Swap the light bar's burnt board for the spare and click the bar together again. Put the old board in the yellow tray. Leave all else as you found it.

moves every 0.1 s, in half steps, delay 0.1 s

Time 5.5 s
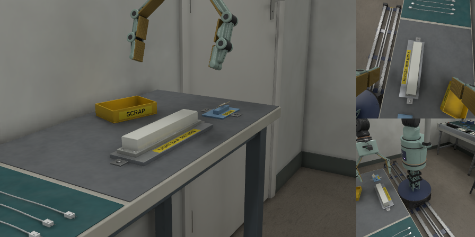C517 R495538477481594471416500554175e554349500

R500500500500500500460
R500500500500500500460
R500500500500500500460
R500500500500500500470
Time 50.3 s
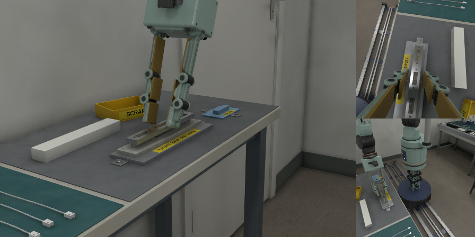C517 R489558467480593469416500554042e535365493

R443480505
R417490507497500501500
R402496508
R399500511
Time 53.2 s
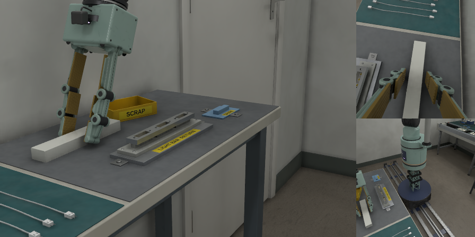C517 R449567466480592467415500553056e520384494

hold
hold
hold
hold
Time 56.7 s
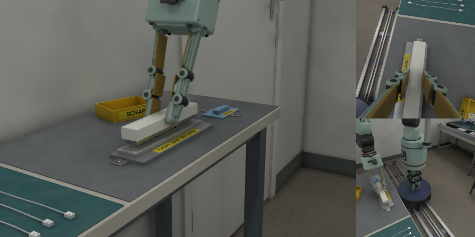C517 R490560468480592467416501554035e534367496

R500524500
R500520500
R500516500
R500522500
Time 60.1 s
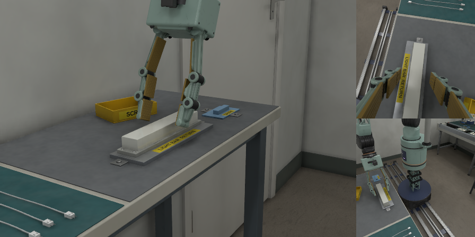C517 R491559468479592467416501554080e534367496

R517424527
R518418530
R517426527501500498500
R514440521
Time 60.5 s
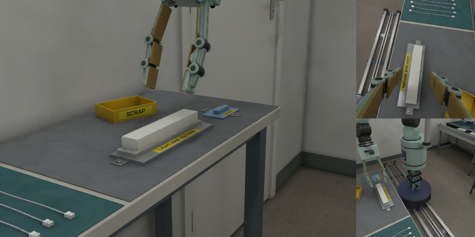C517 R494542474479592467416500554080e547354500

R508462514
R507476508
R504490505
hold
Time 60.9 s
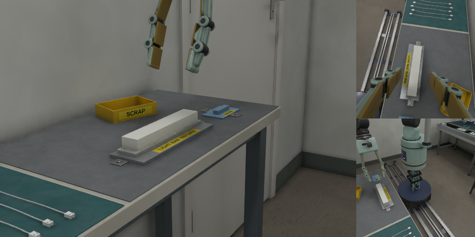C517 R496535476479592467416500554080e556347502

R500500500
hold
hold
hold
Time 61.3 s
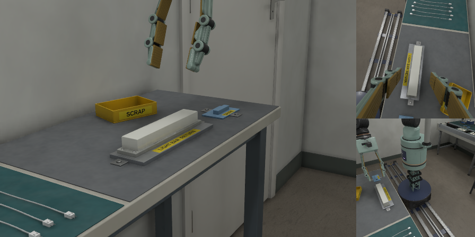C517 R496534477480592467416501554080e556346502

hold
hold
hold
hold
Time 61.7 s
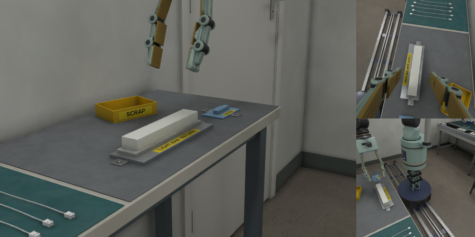C517 R496534477480592467416501554080e556346502

hold
hold
hold
hold
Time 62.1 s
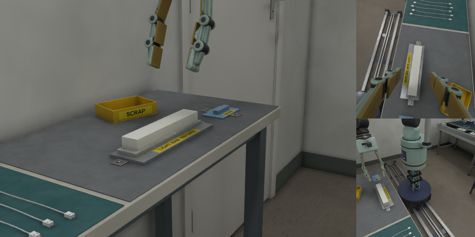C517 R496534477480592467416501554080e556346502

done
